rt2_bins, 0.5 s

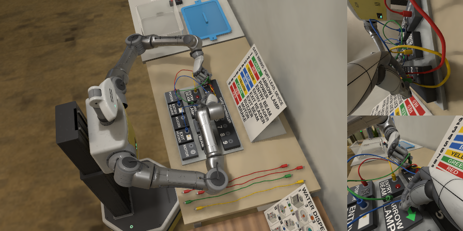R 511 168 878, -50 40 -77, 65 76 -2, 0, tips 19 46 122, 20 56 124, 7 49 67, -11 47 60. L 595 289 896, 53 -57 -62, 70 71 -5, 1, tips 18 -39 122, 19 -63 124, 7 -49 67, -11 -47 60. Base. Camera 319 -890 2399, 2 56 -83, 97 -22 -13

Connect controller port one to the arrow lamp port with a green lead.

0 128 128 128 128 128 128 255 128 128 128 128 128 128 128 128 128 128 128 128 131 128 127 128 128 128 255 128 128 128 128 128 128 128 128 128 128 128 128 128 128 128
